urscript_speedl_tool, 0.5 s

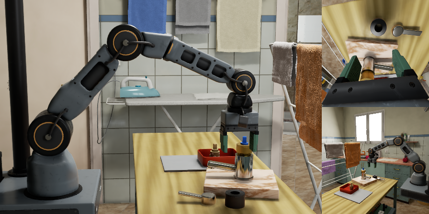R 222 332 1308, 0 100 1, -99 0 -12, 74. Base. Camera 493, 0 16 99, 100 0 0

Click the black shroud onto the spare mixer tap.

speedl(in_tool([0.065, 0.031, 0.172, 0.00, 0.00, -0.68]), a=5)
rq_move(55)
set_base([0.000, 0.000, 0.000])
